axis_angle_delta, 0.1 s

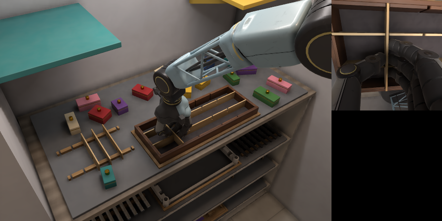R 737 52 61, 10 -15 -98, -33 -94 11, 0, tips 0 -12 176, 30 9 178, 0 10 178, -30 10 178. Camera 316 611 793, 46 -58 -67, -78 -63 0

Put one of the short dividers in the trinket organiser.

position: -0.1 0.1 -0.9; rotation: 0.91 0.41 0.03 0.1; gripper: 0.0; thumb: 0.0 1.9 -0.9; index: 0.0 -1.2 -0.5; middle: 0.0 -0.8 -0.3; ring: 0.0 -1.0 -0.4
